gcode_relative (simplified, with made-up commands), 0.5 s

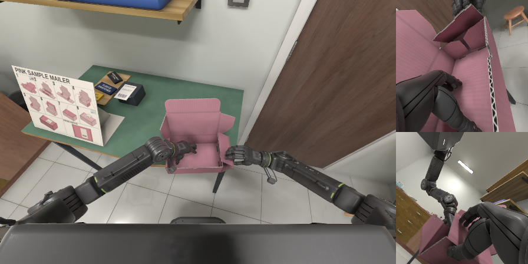R 373 -133 856, 10 85 -52, 6 52 85, 50, tips 13 7 104, 18 70 105, 4 69 105, -11 66 103, -23 69 93. L 416 52 792, 2 -2 -100, -59 81 -3, 81, tips 12 12 103, 17 -87 105, 3 -89 104, -11 -90 102, -24 -88 86. Base. Head 0 56. Camera 120 -1 1438, 56 0 -83, 0 -100 0

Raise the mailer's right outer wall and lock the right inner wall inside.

T1 G91 G1 X15.4 Y28.3 Z4.3 A-7.6 B0.6 C4.5 S67.2
T1 M100 (thumb) -0.8 -4.6 -0.1
T1 M100 (index) 0.0 2.0 0.0
T1 M100 (middle) 0.0 2.9 0.0
T1 M100 (ring) -0.5 4.5 -1.1
T1 M100 (little) -0.2 5.3 -1.8
